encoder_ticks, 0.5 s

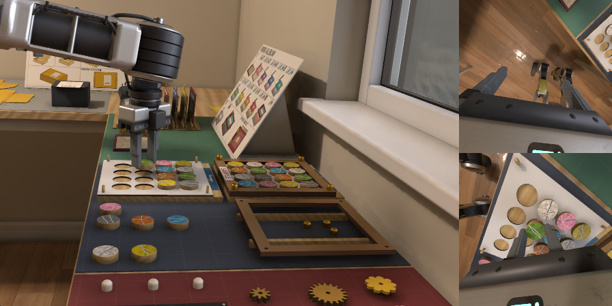R joints 79 22 -95 87 -99 81 -40, 461 -66 46, 0 0 -100, 96 28 0, 36. L joints -25 126 38 128 -60 76 -126, 324 240 249, 0 0 -100, 0 -100 0, 110. Torso joints 365. Base. Camera -91 -1027 384, 61 74 -27, 78 -62 7
2950,2300,972,3037,916,2972,1588,36,1762,3481,2476,3504,1366,2914,609,110,365,0,0,2048

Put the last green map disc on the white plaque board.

2937,2300,966,3030,905,2958,1586,27,1762,3480,2476,3504,1366,2914,609,110,365,0,0,2048
